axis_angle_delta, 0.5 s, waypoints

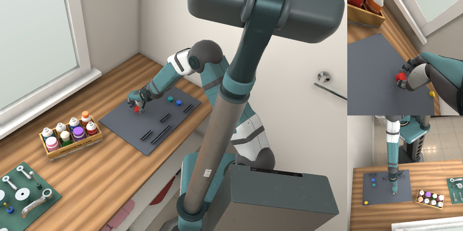R 474 422 51, 14 -8 -99, 54 84 0, 21, tips 15 29 125, 24 64 126, 6 64 125. Base. Camera -402 282 1013, 67 -3 -75, 8 -99 11

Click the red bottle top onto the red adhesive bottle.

position: -9.0 9.2 6.2; rotation: -0.03 0.02 1.00 12.1; gripper: 0.5; thumb: 0.2 1.0 -0.2; index: -0.1 -0.6 -0.1; middle: 0.0 -0.3 -0.1
base: 0.0 0.0 0.0
